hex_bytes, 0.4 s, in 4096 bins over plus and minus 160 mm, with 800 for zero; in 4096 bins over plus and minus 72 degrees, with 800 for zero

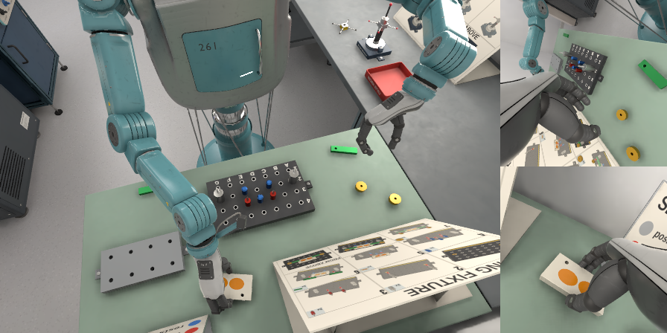R -84 702 86, 20 98 -1, -6 0 -100, 52, tips 15 16 124, 24 82 125, 6 82 125. L 288 558 374, 16 91 -39, 99 -13 10, 38, tips 15 -20 125, 23 -74 125, 6 -73 125. Base. Camera 719, -4 86 50, 100 4 0

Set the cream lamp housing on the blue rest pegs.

86B7A166D8028007F99E880280E7FF8007F38007FF7E27FF800800800800800800992800800800800800800800800800800800800
